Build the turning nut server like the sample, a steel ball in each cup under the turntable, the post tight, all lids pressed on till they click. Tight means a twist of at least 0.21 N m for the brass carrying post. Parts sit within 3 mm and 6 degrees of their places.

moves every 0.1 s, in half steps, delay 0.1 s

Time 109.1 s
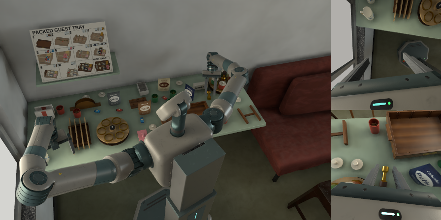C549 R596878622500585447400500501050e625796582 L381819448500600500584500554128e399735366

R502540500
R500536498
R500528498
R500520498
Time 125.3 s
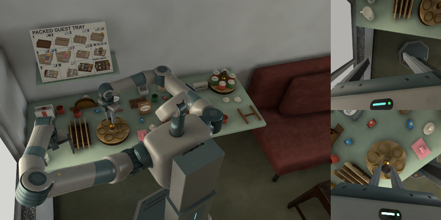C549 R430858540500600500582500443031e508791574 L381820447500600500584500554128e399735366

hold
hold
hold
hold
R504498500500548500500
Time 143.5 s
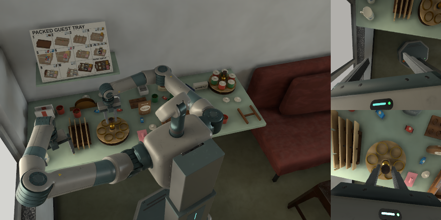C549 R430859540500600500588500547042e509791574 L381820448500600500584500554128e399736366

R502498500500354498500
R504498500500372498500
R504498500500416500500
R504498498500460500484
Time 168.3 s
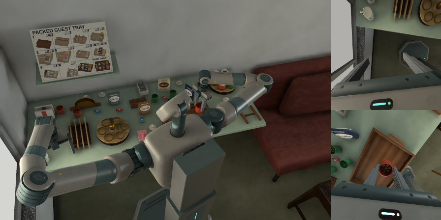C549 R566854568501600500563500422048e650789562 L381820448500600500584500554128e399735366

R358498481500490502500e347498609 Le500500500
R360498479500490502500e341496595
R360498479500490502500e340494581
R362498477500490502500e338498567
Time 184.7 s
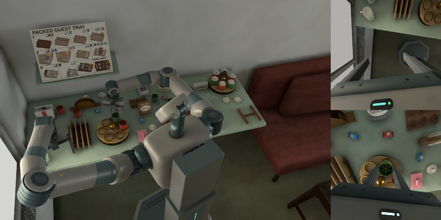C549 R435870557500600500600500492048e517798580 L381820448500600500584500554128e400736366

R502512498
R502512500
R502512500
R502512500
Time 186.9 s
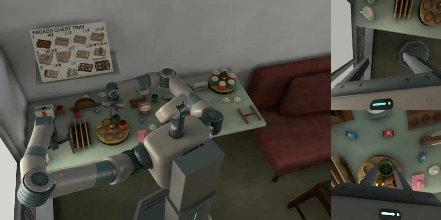C549 R435872557500600500600500492057e517800579 L381820448500600500584500554128e400736366

R532412514
R564420532
R592438549
R614464561
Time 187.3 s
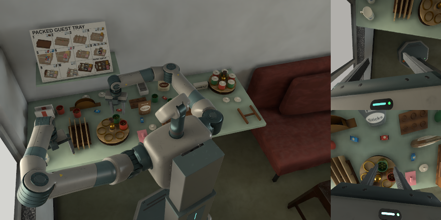C549 R443858561500600500600500492057e525792585 L381820447500600500584500554128e400736366

R624482567500500500508
R628494569
R630496569
R630498569
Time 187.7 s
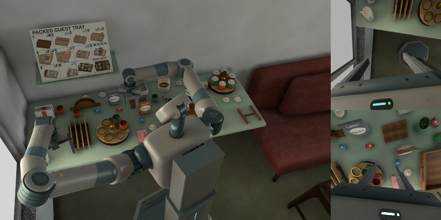C549 R461856571499600500600501492065e541791591 L381820448500600500584500554128e400736366

R630498567
R630500569
R628498569
R628498569
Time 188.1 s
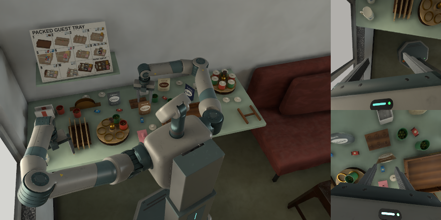C549 R483856582499600500600501492065e565791595 L381820448500600500584500554128e400736366

R628498567e626498495
R630500567e624498489
R628504567e620498483
R624518567500502498500e614504479
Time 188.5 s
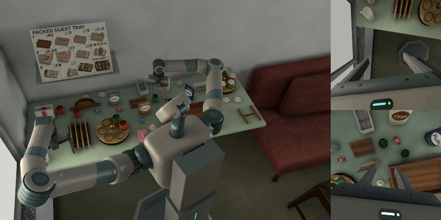C549 R504856594499600500600501492065e587791595 L381820448500600500584500554128e400736366

R614536561
R590560548
R562576532
R532568516
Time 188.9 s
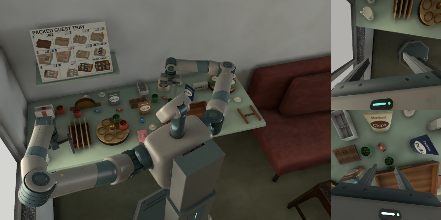C549 R523865604500600500600500491065e607795590 L381819448500600500584500554128e400737366

R514550506
R504526502
R502512500
hold
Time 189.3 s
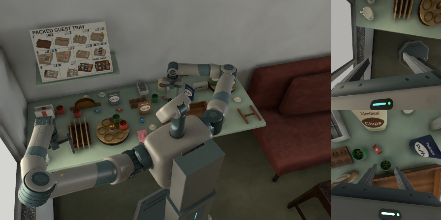C549 R525871605500600500600500491065e608798589 L381820448500600500584500554128e400737366

R500502498
R500500498
hold
hold
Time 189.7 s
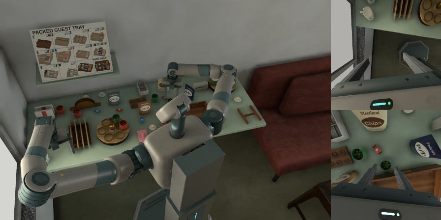C549 R525872605500600500600500491065e608798589 L381820448500600500584500554128e400737366

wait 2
R502520498
R502540498
R502558498
R500556500
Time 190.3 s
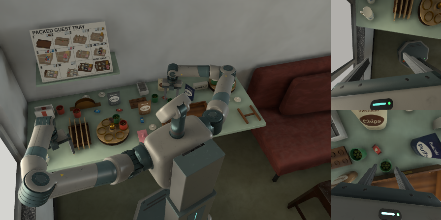C549 R525876605500600500600500491065e608799589 L381820448500600500584500554128e400737366

R500542500
R500524500
R502510498
hold
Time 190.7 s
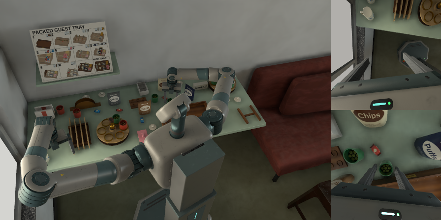C549 R525883605500600500600500491065e607803589 L381820448500600500584500554128e400737366

R502500500
hold
R500498500500500500476
hold
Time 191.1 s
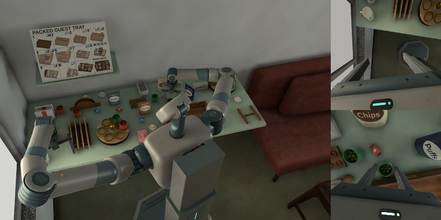C549 R525883605500600500600500491048e607803589 L381820448500600500584500554128e400737366

R502498498
hold
hold
R502498500500500500490
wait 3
R500476496
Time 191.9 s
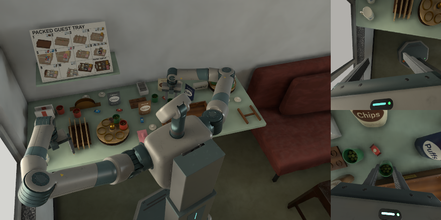C549 R525883605500600500600500491048e607803589 L381820448500600500584500554128e400737366

R498452492
R488418478
R476400460e484458508
R458398436e462452514
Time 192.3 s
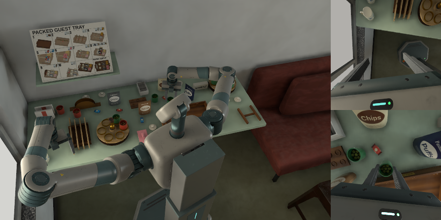C549 R524877604500600500600500491048e607801589 L381820448500600500584500554128e400737366

R444410416
R431430402
R423444396
R417456392
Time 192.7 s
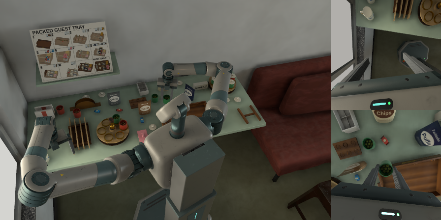C549 R514860590500600500600500491048e596793593 L381820448500600500584500554128e400736366

R413468392
R409474392e382486513
R405482395e374484507
R403486397
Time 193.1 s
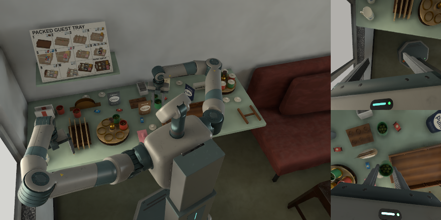C549 R500855574501600500600499491048e582791595 L381820448500600500584500554128e400736366

R401492399
R399492401
R397496403
R395496407
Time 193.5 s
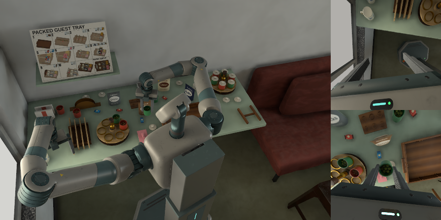C549 R481854556501600500600499491048e553789594 L381820448500600500584500554128e400736366

R393498409
R392500411
R390504415
R390514419e380504443
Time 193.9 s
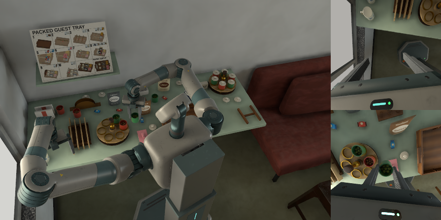C549 R465854542501600500600499491048e535789589 L381820448500600500584500554128e400736366

R396528427
R420544444
R448552462
R474548482
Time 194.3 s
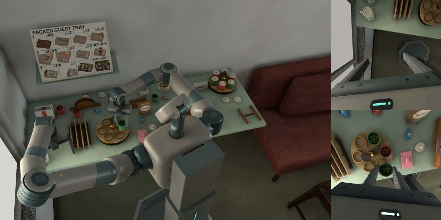C549 R447858530501600500600498491048e515791579 L381820447500600500584500554128e400736366

R492536492
R500524500
R504518500
R502516500
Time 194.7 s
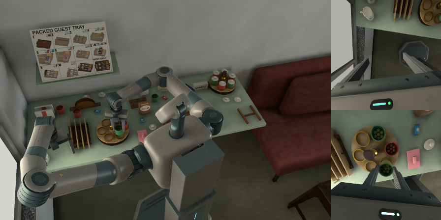C549 R443865528501600500600499491048e512795577 L381820448500600500584500554128e400736366

R502516500
R502512500
R502508500
hold
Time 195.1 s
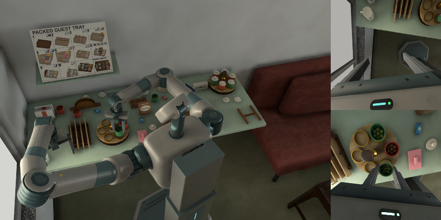C549 R443868528501600500600499491048e512797577 L381820448500600500584500554128e400736366

hold
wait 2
R504502500
R504508500
R504512500
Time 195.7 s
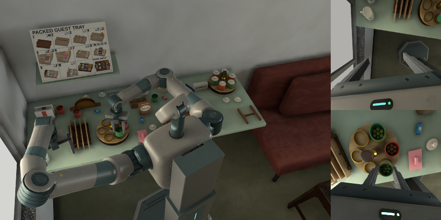C549 R443869528501600500600499491048e512798577 L381820448500600500584500554128e400736366

R502512500
R502512500
R502512500
R502512500
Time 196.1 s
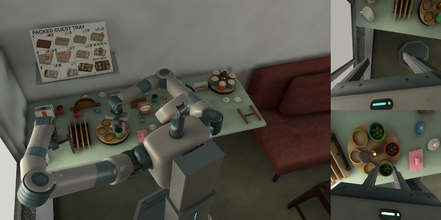C549 R443871528501600500600499491048e512799577 L381820448500600500584500554128e400736366

R502498500
hold
hold
hold
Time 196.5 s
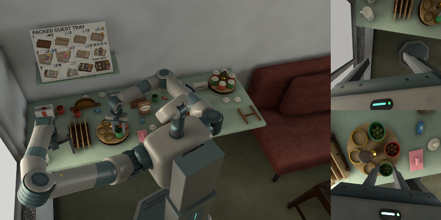C549 R443871528501600500600499491048e512799576 L381820447500600500584500554128e400736366

hold
hold
R502494498
R502490500
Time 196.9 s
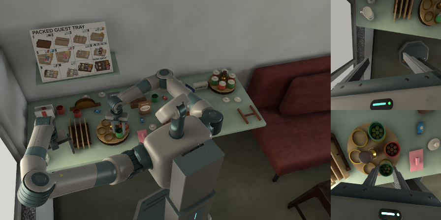C549 R443871528501600500600499491048e512799577 L381820448500600500584500554128e400736366

hold
R500490500
hold
hold
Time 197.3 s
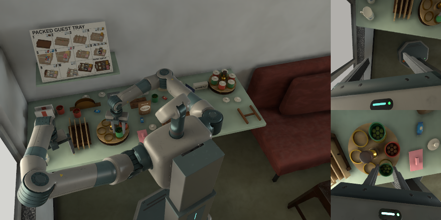C549 R443870528501600500600499491048e512799577 L381820448500600500584500554128e400736366

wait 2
R504498500
hold
R504500500
R502506500
R502510500
R502512500
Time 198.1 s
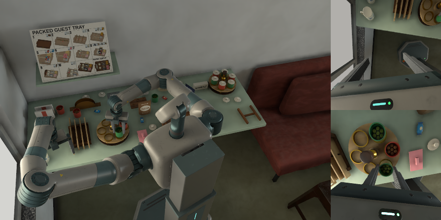C549 R443870528501600500600499491048e512799577 L381820448500600500584500554128e400736366

R502512498
R502512498
R502512498
R502510500
